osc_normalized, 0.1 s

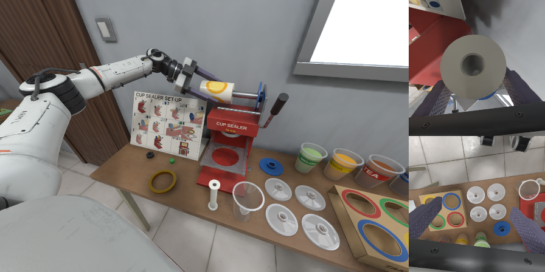R 405 -174 436, 0 0 -100, 0 100 0, 128. L 637 323 326, 53 -72 -44, 79 22 57, 80. Base. Head 34 37. Camera 142 49 522, 66 45 -60, 56 -83 0

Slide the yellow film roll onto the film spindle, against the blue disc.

[0.000, 0.000, 0.000, 0.000, 0.000, 0.000, -1.00, 0.033, -0.116, 0.000, 0.000, 0.000, 0.000, -0.09, 0.000, 0.000, 0.000, 0.000, 0.000]
